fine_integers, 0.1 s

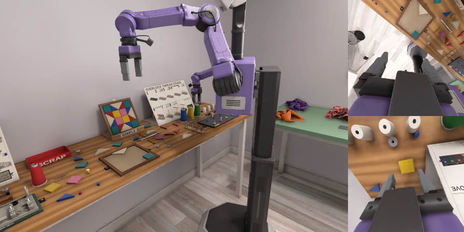R 416 -611 73, 0 0 -100, 41 91 0, 63. L 450 363 450, 0 0 -100, 0 -100 0, 94. Base. Camera -28 1158 577, 33 -88 -33, -94 -34 -5
41582,-61117,7253,-6572,-30705,-19,6330,44977,36316,45041,-31409,11,-6,9400,0,0,0

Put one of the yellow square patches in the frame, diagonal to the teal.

41632,-61010,6494,-6504,-30728,-11,6330,44986,36343,45026,-31413,15,-5,9400,-30,0,-1
